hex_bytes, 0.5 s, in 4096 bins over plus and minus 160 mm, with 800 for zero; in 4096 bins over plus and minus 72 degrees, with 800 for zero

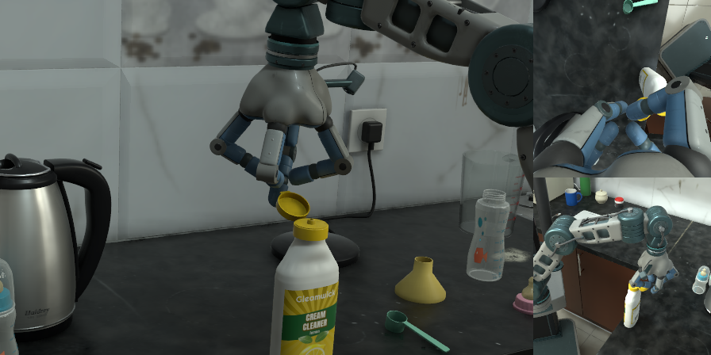R 30 297 1029, -4 100 6, -22 5 -97, 2, tips 0 0 157, 21 0 124, 0 21 125, -21 0 124. Camera 518, 2 26 97, 100 -6 0

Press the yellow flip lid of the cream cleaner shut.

91B9276927F97FF801FD2800800800800800800800800800800800800
